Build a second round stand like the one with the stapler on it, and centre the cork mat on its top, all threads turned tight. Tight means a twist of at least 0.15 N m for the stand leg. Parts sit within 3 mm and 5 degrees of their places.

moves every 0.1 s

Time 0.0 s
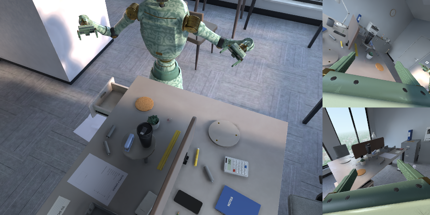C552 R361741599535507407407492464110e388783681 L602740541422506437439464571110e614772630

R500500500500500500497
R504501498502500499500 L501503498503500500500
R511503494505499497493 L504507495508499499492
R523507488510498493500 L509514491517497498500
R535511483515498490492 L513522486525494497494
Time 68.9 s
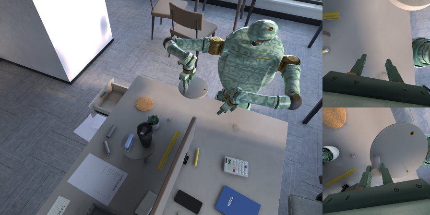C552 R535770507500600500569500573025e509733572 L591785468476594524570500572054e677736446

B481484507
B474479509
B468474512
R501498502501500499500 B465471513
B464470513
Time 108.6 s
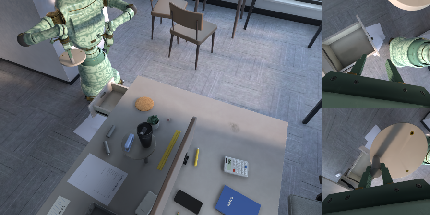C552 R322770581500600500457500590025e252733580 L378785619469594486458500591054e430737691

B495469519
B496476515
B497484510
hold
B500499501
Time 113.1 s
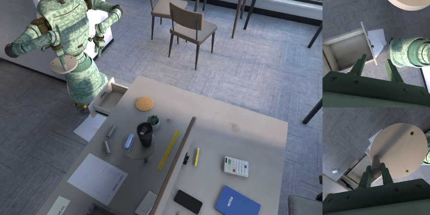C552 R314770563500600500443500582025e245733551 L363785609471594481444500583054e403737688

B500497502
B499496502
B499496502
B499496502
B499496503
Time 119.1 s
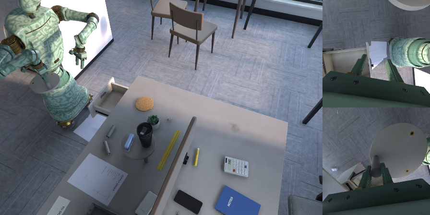C552 R298770515500600500427500568025e233733489 L336785571476594475428500569054e358737657

B500495501
B500494502
B500493501
B500493501
B499492501
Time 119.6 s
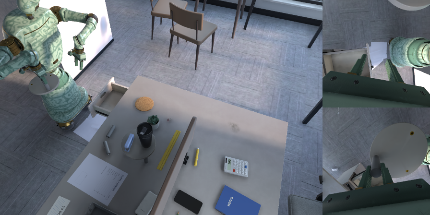C552 R297770512500600500427500568025e233733486 L335785568476594475428500569054e357737654

B499491502
B500491502
B500490502
B499490502
B499490502
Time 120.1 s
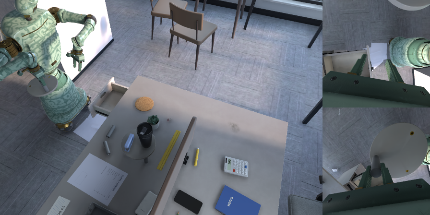C552 R295770508500600500426500567025e231733481 L333785564476594475427500568054e354737651

B500489501
B500489502
B500490502
B499490502
B499490502
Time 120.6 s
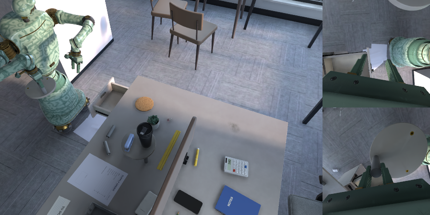C552 R294770503500600500426500567025e230733476 L331785560477594475427500568054e352737646

B500490502
B500490501
B499491501
B499492501
B500492502
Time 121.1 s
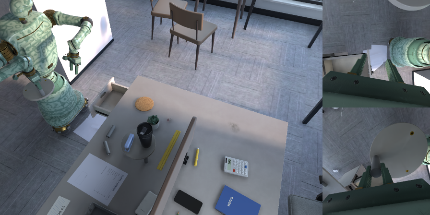C552 R292770499500600500425500566025e228733471 L329785556477594475426500568054e349737642

B500493502
B500494501
B500495500
B500496500
B500497501
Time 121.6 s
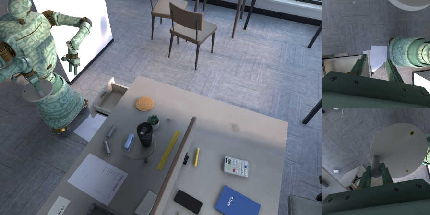C552 R291770496500600500425500566025e228733469 L328785553477594475426500567054e348737640

hold
hold
B500499500
hold
hold
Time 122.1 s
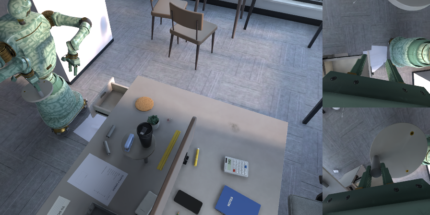C552 R291770496500600500425500566025e228733468 L328785553477594475426500567054e348737639

B500499500
hold
B500498500
B499498500
B499497501
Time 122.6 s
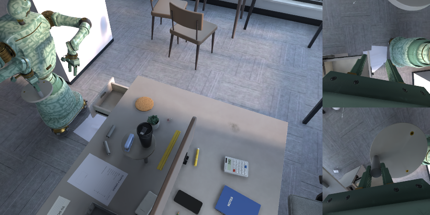C552 R291770495500600500425500566025e227733467 L328785552477594475426500567054e347737639

B500497501
B500497501
B500497500
B500496500
B500496501
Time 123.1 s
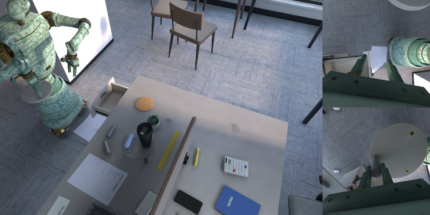C552 R290770494500600500425500566025e227733466 L327785551477594475426500567054e346737637

B500496501
B500496501
B500495501
B500495501
B499495501
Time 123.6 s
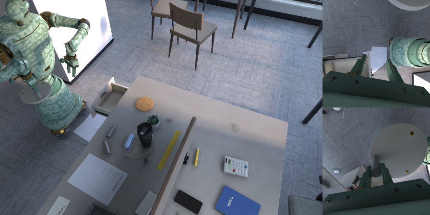C552 R290770491500600500425500566025e226733463 L326785549477594475426500567054e345737636

B499495501
B500495501
B500495500
B500494500
B500494501
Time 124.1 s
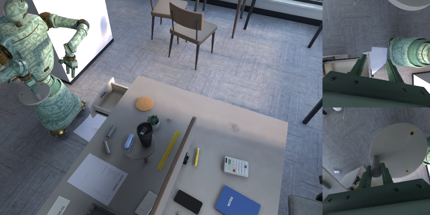C552 R289770489500600500424500565025e225733461 L325785547477594475425500567054e344737633

B500495501
B500495501
B500495501
B499495501
B499495501
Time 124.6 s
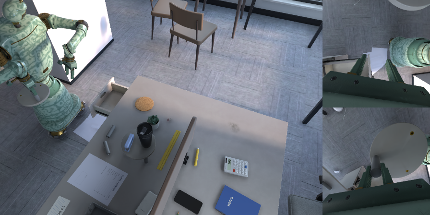C552 R288770487500600500424500565025e225733458 L324785545477594475425500566054e343737631

B500494501
B500495501
B500495501
B500495501
B500496501
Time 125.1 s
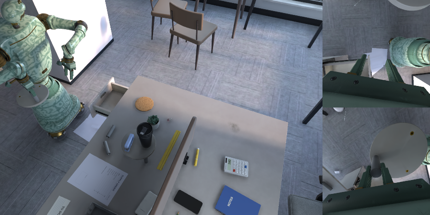C552 R287770485500600500424500565025e224733456 L323785543477594474425500566054e341737629

B500496501
B500496500
B500496500
B500497501
B499497501
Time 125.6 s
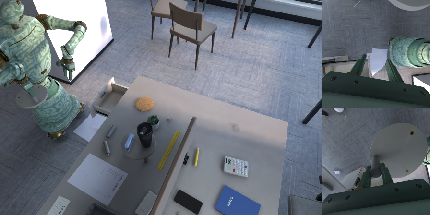C552 R287770483500600500424500565025e224733454 L322785541477594474425500566054e341737627

B499497500
B500497500
hold
B500498501
hold
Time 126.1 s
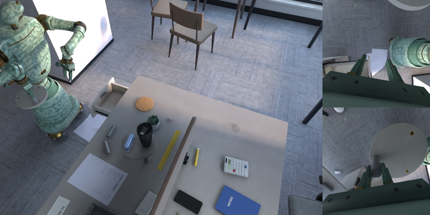C552 R287770482500600500424500565025e223733453 L322785540477594474425500566054e340737626

hold
B500499500
hold
B500496501
B499487502
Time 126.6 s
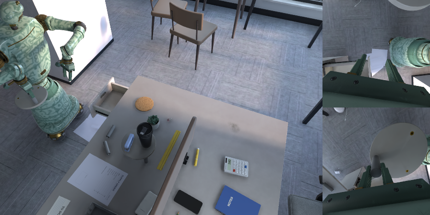C552 R286770481500600500423500564025e223733452 L322785539477594474424500566054e340737626

B499474504
B499464506
B499457508
B498455508
B498458507
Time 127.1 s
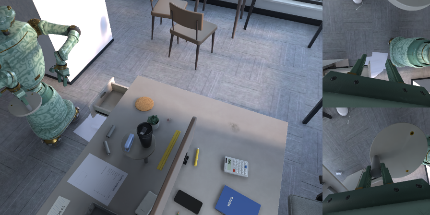C552 R281770464500600500422500563025e219733434 L315785523478594474423500564054e331737611

B498464506
B499475505
B500487503
hold
B500500499
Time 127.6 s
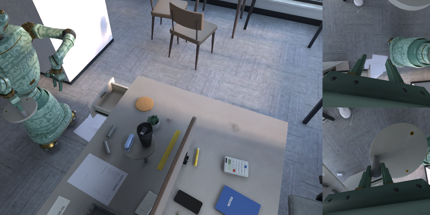C552 R279770455500600500421500561025e217733423 L312785514478594474422500563054e326737602

B500499500
B500497500
B500495501
B499494501
B499494501
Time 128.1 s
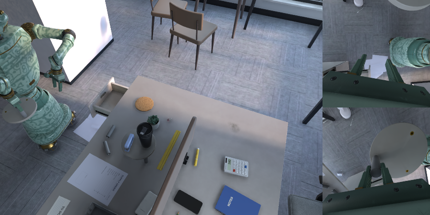C552 R278770453500600500421500561025e216733422 L311785513478594473422500563054e326737600

B500493501
B500492502
B500492502
B500491501
B499491501
